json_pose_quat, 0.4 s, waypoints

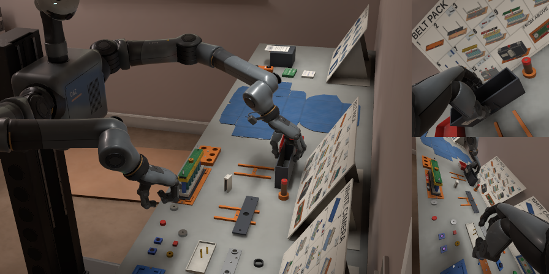R 516 -337 1012, 0 1 -100, 73 68 0, 14, tips 17 25 108, 26 68 109, 6 44 75, -13 40 67. L 743 159 911, 1 0 -100, -100 -3 -1, 42, tips 17 -17 123, 26 -76 125, 6 -76 125, -13 -41 66. Base. Camera 983 -1344 1789, -29 83 -47, 95 31 -3
{"right": {"position": [0.516, -0.337, 1.012], "rotation": [0.002, -0.399, -0.917, -0.003], "gripper": 0.014, "thumb": [0.017, 0.025, 0.108], "index": [0.026, 0.068, 0.109], "middle": [0.006, 0.044, 0.075], "ring": [-0.013, 0.040, 0.067]}, "left": {"position": [0.743, 0.159, 0.911], "rotation": [0.002, -0.718, 0.696, -0.002], "gripper": 0.042, "thumb": [0.017, -0.017, 0.123], "index": [0.026, -0.076, 0.125], "middle": [0.006, -0.076, 0.125], "ring": [-0.013, -0.041, 0.066]}, "base": [0.000, 0.000, 0.000]}

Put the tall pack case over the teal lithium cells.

{"left": {"rotation": [0.003, -0.717, 0.697, -0.002], "gripper": 0.021, "thumb": [0.018, -0.032, 0.121], "index": [0.025, -0.066, 0.123], "middle": [0.006, -0.066, 0.123], "ring": [-0.013, -0.041, 0.064]}}
